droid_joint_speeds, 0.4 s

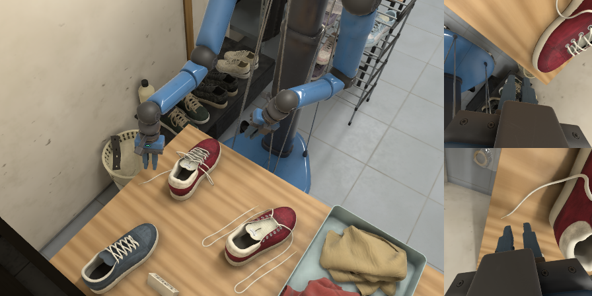R joints -1 27 71 4 -83 152, 655 -187 891, 25 8 -96, -48 88 -5, 20. L joints -17 -16 126 21 -90 52, 359 46 921, 20 -43 -88, 47 -75 47, 13. Torso joints 739. Base. Camera 1162 424 2039, -50 -31 -81, -55 84 2

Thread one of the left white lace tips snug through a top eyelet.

[0.00, 0.32, -0.81, -0.07, 0.28, 0.53, 0.78, 0.00, -0.01, 0.01, 0.00, 0.00, 0.00, 0.86, 0.000, 0.000, 0.000, 0.000]
